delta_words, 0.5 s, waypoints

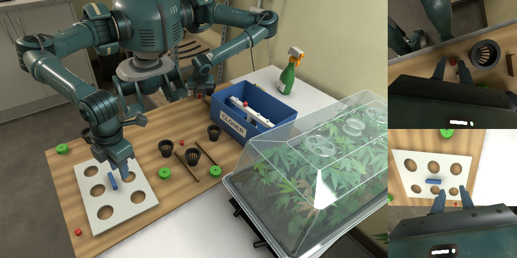R -192 518 392, 0 100 0, 75 0 -66, 34. L 32 648 923, -1 93 36, 100 -1 6, 30. Base. Camera 681, 1 68 73, 100 -1 0

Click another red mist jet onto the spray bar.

R away 1 L right 0 tipaway 0 close 30 B500500500
